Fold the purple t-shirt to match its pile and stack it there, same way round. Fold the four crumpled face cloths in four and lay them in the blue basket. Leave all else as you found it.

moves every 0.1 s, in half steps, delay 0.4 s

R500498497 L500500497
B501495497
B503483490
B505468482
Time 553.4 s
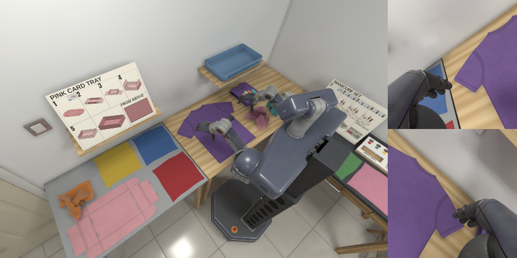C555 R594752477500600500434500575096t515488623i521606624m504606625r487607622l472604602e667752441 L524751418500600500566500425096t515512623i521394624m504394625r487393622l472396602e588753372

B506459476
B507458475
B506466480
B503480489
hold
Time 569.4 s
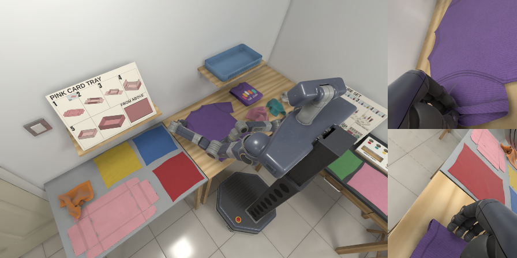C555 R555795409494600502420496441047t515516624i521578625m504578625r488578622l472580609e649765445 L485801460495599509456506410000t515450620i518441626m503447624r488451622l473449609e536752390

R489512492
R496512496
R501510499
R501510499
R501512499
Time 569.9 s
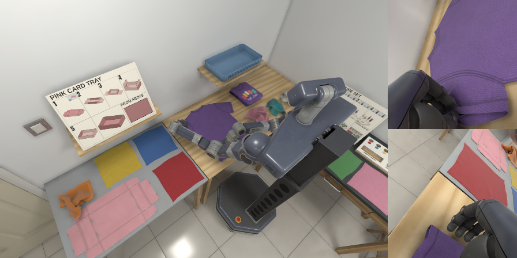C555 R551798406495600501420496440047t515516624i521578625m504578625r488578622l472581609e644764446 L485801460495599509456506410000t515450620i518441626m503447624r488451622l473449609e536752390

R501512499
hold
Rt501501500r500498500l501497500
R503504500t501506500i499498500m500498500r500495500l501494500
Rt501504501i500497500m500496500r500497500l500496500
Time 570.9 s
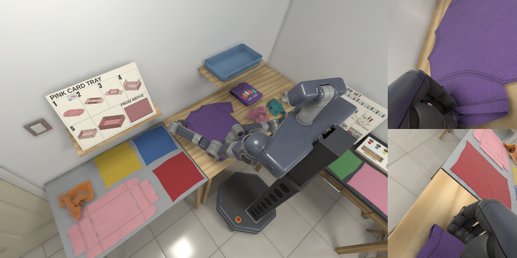C555 R550801406495600501420496441042t515518624i521576625m504575625r488574622l472576609e645764445 L485801460495599509456506410000t515450620i518441626m503447624r488451622l473449609e536752390

R504504501t503529490i499483496m501489498
Rt503525490i499485496m500491497r500496500l500496500
R504500501t501511496i500491498m500493499r500494500l500494500
Rt500502500i500495499m500497500r500494500
Rt500500502r500495500l500495500
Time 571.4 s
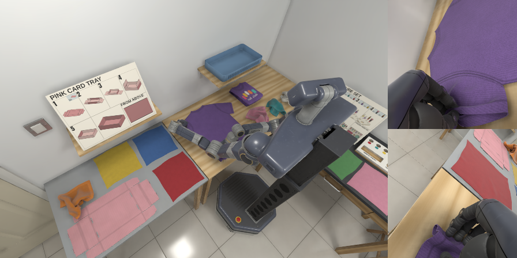C555 R551802406495600501420496441002t517545618i520560623m505565624r488568622l472569609e646764445 L485801460495599509456506410000t515450620i518441626m503447624r488451622l473449609e536752390

R504500501t500499502i500496500m500498501r500496500l500496500
Rt500498502r500497500
R504500501t500499501r500497500l500497500
Rt500498501m500498500r500497500l500497500
Rt499496502i500498500m500499500r500497500
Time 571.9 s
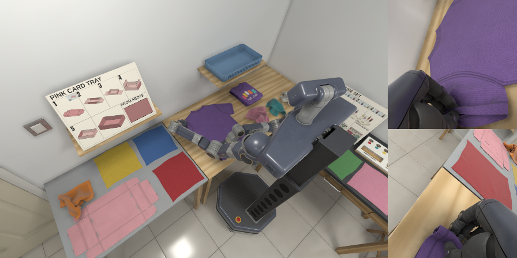C555 R552802406494600501420496440001t516544620i520560624m504561624r488561622l472563609e647765444 L485801460495599509456506410000t515450620i518441626m503447624r488451622l473449609e536752390

Rt499495502i500499500
Rt499495502i500500501r500498499l500499500
Rt500495502l500499500
Rm500500501
R503502500r500499500l500499500
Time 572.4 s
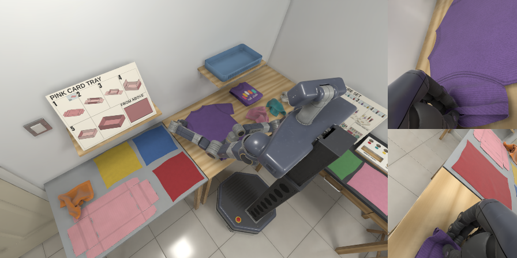C555 R552802407494600501420496441003t516541622i520559624m504559624r488557622l472559609e647765444 L485801460495599509456506410000t515450620i518441626m503447625r488451622l473449609e536752390

Rt500496501l500498500
Rm500499500r500498500
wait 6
Rt500496502
hold
hold
Rr500499500
Rt500497501m500499500l501499500
hold
hold
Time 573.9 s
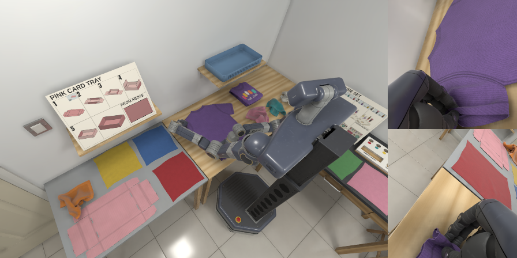C555 R552801407494600501420496441004t515539623i521558625m504558625r488553622l473555609e647765444 L485801460495599509456506410000t515450620i518441626m503447625r488451622l473449609e536752390

hold
Ri501499500
hold
hold
Rr500499500
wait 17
Rr500501500l500501500
Rt500495501i500501500m500501500r500504500l499504500
Rt500494501i500502500m500503500r500507500l500507500
Rr500507500l500507500
Rt500493501
Rt500496501i500499500m500498500r500501500l500500501
Rt500500501m500499500r500494500l500494500
R504504501t501507499i499496499m500498499
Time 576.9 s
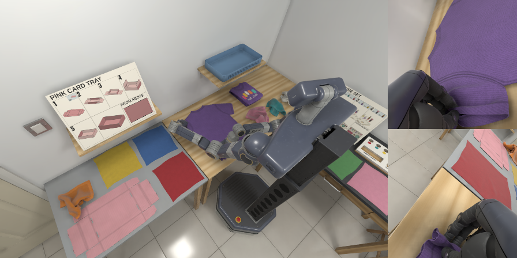C555 R552801407494600501420496441008t515538623i521560625m504560625r487560622l473562609e647765444 L485801460495599509456506410000t515450620i518441626m503447625r488451622l473449609e536752390

Rt501512496i499493497m500497498
Rt501510497i499494498m500497499
Rt501505498i500497499m500498500r500499500l500499500
Rt501508498i500495499m500498500
Rt502515494i500491497m500496499
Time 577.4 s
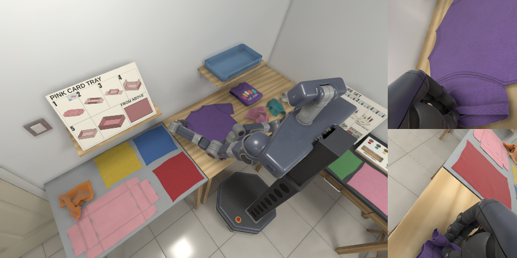C555 R552802407494600501420496441002t515541623i521557625m504558624r487555622l472557609e648765444 L485801460495599509456506410000t515450620i518441626m503447625r488451622l473449609e536752390

Rt503521490i499487495m500494497r500499500
R501502501t504527486i499483493m500492497r500498500l500499500
Rt504527486
Ri499482493m501493497
Rt504527485m501493496l500499500
Ri499481492m501492496r500499500l500498500
Rt504528485i499481492
hold
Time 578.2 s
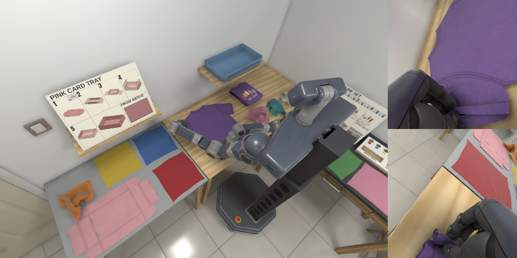C555 R552802407494600500420496441000t516544622i521557625m504556624r487553622l472555609e648765444 L485801460495599509456506410000t515450620i518441626m503447625r488451622l473449609e536752390

hold
Rr500499500
hold
Ri500480492
R503500500500500500500 L503498500500502503500
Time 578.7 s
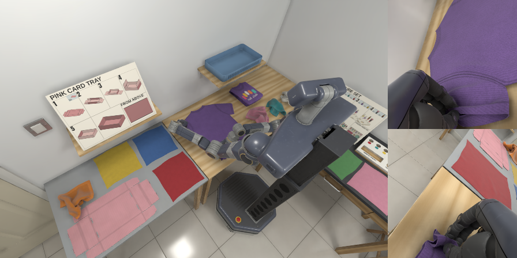C555 R552802407494600500420496441000t515545622i520558625m504555624r487552622l472553609e648765444 L485801460495599509456506410000t515450620i518441626m503447625r488451622l473449609e536752390

R503496500499500501500 L508482503503502511500
R506490500499500504500r500499499 L516466507506502520500
R507486501m500491497l500499500 L523456508506502523500t504479488
R507484501500500506500 L524456510506502523500
R507484501500500506500 L525458511506502523500
R507486501499500504500t503528485r500499500 L527460513504504521500
R506486503497502506500 L527462513504504521500
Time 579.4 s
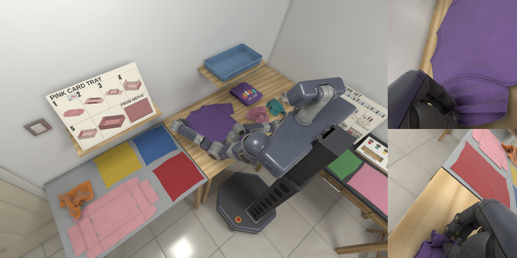C555 R553800408492600500420494441000t517545622i525556626m504555624r487551622l472553609e650766443 L488795461483598512454503411000t515450620i518441626m503447625r488451622l473449609e541756388

R507486504497502506500 L527464516506504523500m501508496
R508488503499500507500 L530466516506506523500
R508488503499500507500m501492496e517504483 L531466517506506523500
R510488504499502507500e517504480 L534472517504506524500
R510490504497500506500e517506472 L533474518504506524500
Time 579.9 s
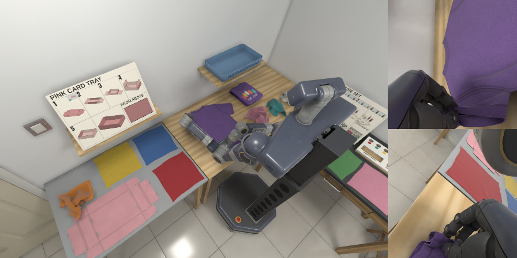C555 R554796408488599498420489442000t517545622i526557626m504554625r487550622l472552609e654767439 L493785465465592517452498413000t515450620i518441626m503447625r488451622l473449609e548760385

R510492504496500507500e517506460 L533478518503508523500
R510492504496502507500e516508442 L533480518504508521500
R510494504497502506500e506508393 L534484520501506516500
R508492503497500506500e489500364 L534486520497506511500
R504488504497500508500e484494400 L533488521494506508500
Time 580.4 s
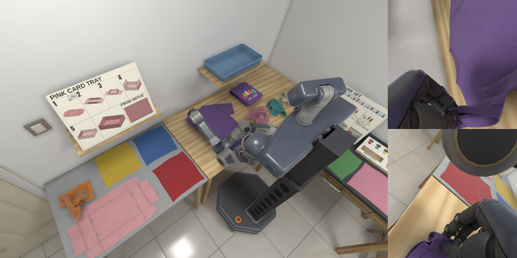C555 R556793410480598496421482442000t517545622i526557626m505554625r487550621l472552609e659769430 L501777471446581524447489416000t515450620i517440627m503447625r488451622l473449609e554763383

R510496501496500507500e499494448 L533492521492506506500
R511498506494500506500e503494469 L534496523492506506500
R510498507494500506500e501494470 L534500523493506504500
R508498506496502507500e500494472 L534500520493506504500
R508500503497502506500 L534504520493506504500
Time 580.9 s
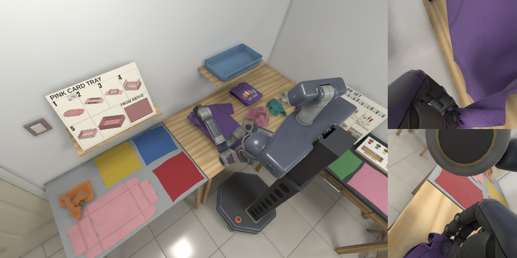C555 R557791410474596493421475444000t517545622i526557626m505554625r487550621l472552609e658768405 L509773476439575525444482419000t515450620i517440627m503447625r488451622l473449609e555762384

R508500503497500506500 L531510520494504506500
R510502504496500507500 L531514520494504506500
R510504504494500506500 L531516520494506506500
R508504503494502506500 L531518520494506506500
R507504504497502506500 L528522517494506506500
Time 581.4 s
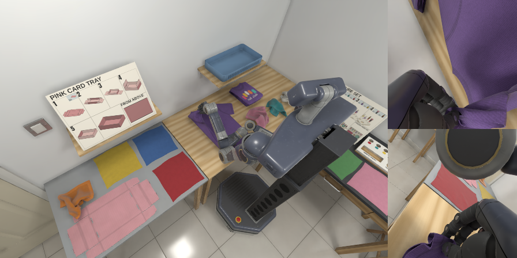C555 R559791412469594489423468446000t517545622i526557626m505554625r487550621l472552609e658767397 L518774482437574523441474424000t515450620i517440627m503447625r488451622l473449609e556761388

R507506504497500506500 L528526517493504504500
R507506501496500504500 L527528516496504504500
R507508501496500504500 L527530516496504504500
R506508503497500506500 L524532513496504504500
R506508503497500506500 L521532513496504504500
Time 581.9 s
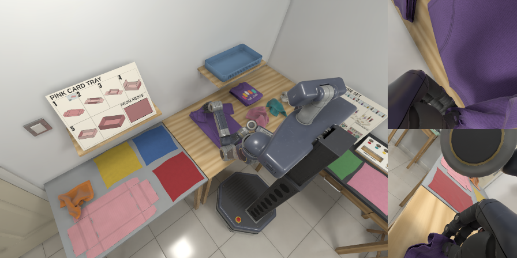C555 R561792413463592485424461447000t517545622i526557626m505554625r487550621l472552609e658765392 L526779487434572522439466428000t515450620i517440627m503447625r488451622l473449609e557760391

R507510501 L521536513496504504500
R506510500497500503500 L520538511497504503500
R504510501497500503500 L517538508497504503500
R504510501499502504500 L514534506
L508520503
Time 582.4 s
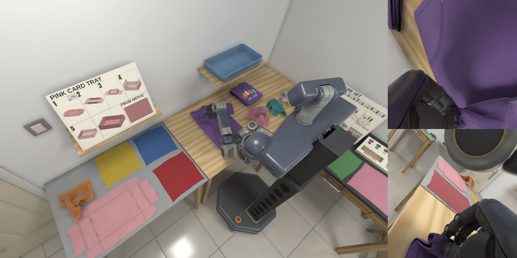C555 R562794414458589482426455449000t517545622i526557626m505554625r487550621l472552609e658764390 L533790492432570521438460432000t515450620i517440627m503447625r488451622l473449609e559759393

R501502499500500500500 L503506500
hold
hold
hold
hold
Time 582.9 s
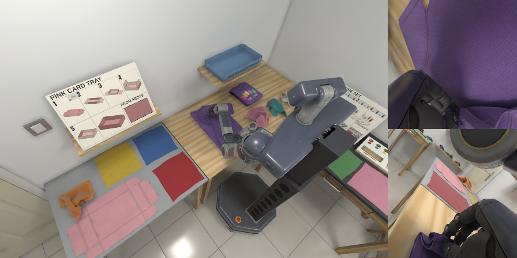C555 R563796415456588481427453450000t517545622i526557626m505554625r487550621l472552609e657763388 L535797494431570521438458434000t515450620i517440627m503447625r488451622l473449609e560759393

L500498497499500501500
hold
hold
hold
hold
R500500497 L496498496
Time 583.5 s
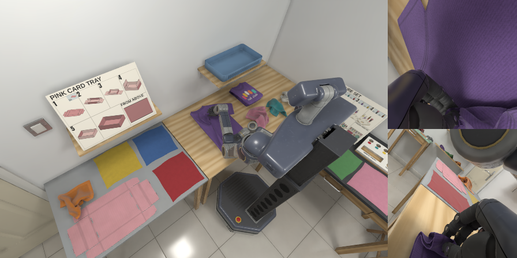C555 R563796415456588481427453450000t517545622i526557626m505554625r487550621l472552609e657764389 L535797494431569521438458434000t515450620i517440627m503447625r488451622l473449609e560759393

R499502496 L492500494499500499500
R496504496 L489502492497498497500
R496504496 L492502492
R497504497 L492500492499498499500
R499504496 L492500492
L494500494499500499500
R500500497
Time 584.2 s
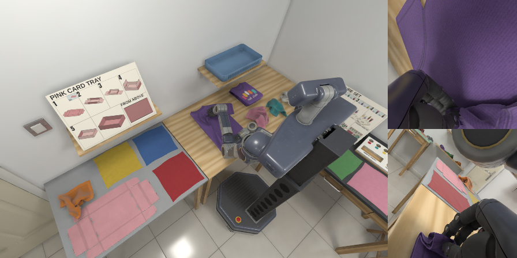C555 R562797414457588481427453450000t517545622i526557626m505554625r487550621l472552609e657764389 L533797492432570519438458434000t515450620i517440627m503447625r488451622l473449609e559759393

hold
hold
R503498500
Rt501521490i494485494m500494497r500502500l500501500 L503498500t503486493i503521492m501505497r499498500l499498500
R503496500t499505498i495493497m499500499r500506500l500506500 Lt501501500i503511496m501499499r499494500l500495500
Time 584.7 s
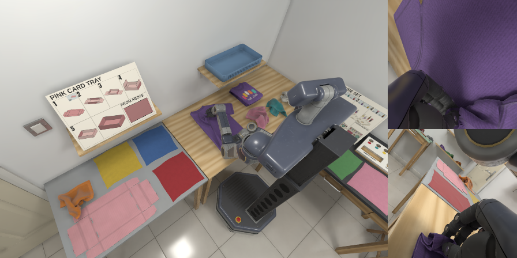C555 R561798414456588481427453450000t517545622i526557626m505554625r487550621l472552609e657764389 L532797491432571518437458435000t515450620i517440627m503447625r488451622l473449609e559759393

Rt498492501i497500499m499504500r500508500l500508500 Lt499513504i503503498m501495500r500493500l500493500
R503498500t499486502i499504499m500507500r500508500l501507500 L501496499t498519505i502499499m501491501r500489500l500490500
R503498500i499502499m500504500l500505500 L503496500t498519504i502501498r500493500l500494500
R503496500t500488501i499507500m500507500r500507500l500507500 Lt499514502i501494500m500492501r500492500l500493500
R503496500t500495500i500504500m500504500 Lt500504500i500497500m500497500r500497500
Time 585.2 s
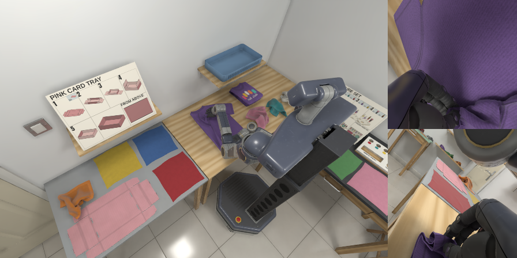C555 R562797414457588481427453450001t515542623i522558625m504557625r487556621l472558609e657764389 L532797491432571518438457435000t516456622i520441626m504445624r487445622l473443609e559759393

R503498500t500496500i500506500m500505500r500506500l500507500 L501496499t500503500i500494501m500496500r500495500l500493500
R503498500t500497500m500504500r500505500l500505500 Lr500496500
R503496500t500496500i500504500m500504500r500505500l500505500 L503496500t500504500i500495500m500495500r500495500l500495500
R503496500t500496500i500504500m500504500r500504500l500504500 Lt500503500i500497500m500497500
R504498499t500496500i500504500m500504500r500504500l500504500 Lt500505500i500495500m500495500r500495500l500495500
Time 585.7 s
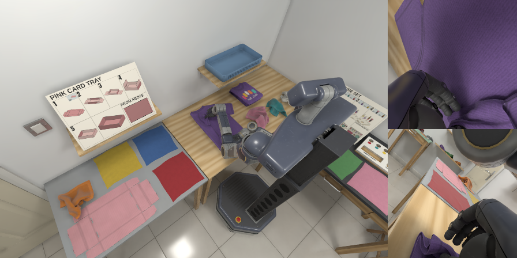C555 R562797414456588481427453450020t515529624i521564625m504564625r487565621l472566609e657764389 L532797492432571518438457435020t515471625i521437625m504436625r487436622l472434609e559759393

R504496499t500496500i500504500m500504500l500503500 L503496500t500503500i500497500m500498500r500497500l500497500
R504490501503500497500 L506488500503498497500t500503500i500497500m500497500r500497500l500497500
R507482504504502493500m500502500r500502500l500502500 L508480500506496494500t500503500i500498500m500498500r500498500l500498500
R507474504506502492500 L511476497507496496500m500498500r500498500
R508470503507502490500t500498500i500502500m500502500r500502500l500502500 L513470499508496494500t500502500i500498500m500498500r500498500l500498500
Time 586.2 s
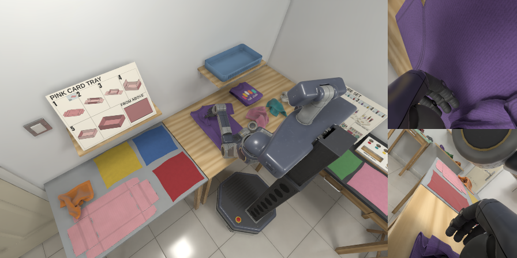C555 R563796415456588481427453450032t515523624i521570625m504571625r487571621l472573609e658764389 L533796492432571518438457435032t515476625i521430626m504430625r487429622l472427609e559759393

R510468504508504489500e499500504 L514468497507494493500
R510468504507504487500t500497500i500502500m500502500r500502500l500502500e499502507 L516468499507494493500t500502500i500498500m500498500r500498500l500498500
R510468504507504487500 L516468499508494494500
R510468504508502489500i500502500m500501500r500502500l500502500 L513468499507494493500t500502500i500498500m500498500r500498500l500498500
R508472503506502492500 L510472499507496493500
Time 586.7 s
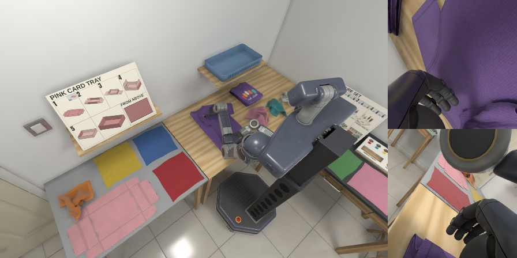C555 R565789417465593488422464449038t514521624i521573625m504574625r487574621l472576609e658764389 L536789492436574520438466429037t515479625i521427626m504427626r487426622l472425609e560759392

R508480503504502493500 L508478500507498496500
R504490501 L506488497
R501496499501500499500
L501498499500498500500
hold
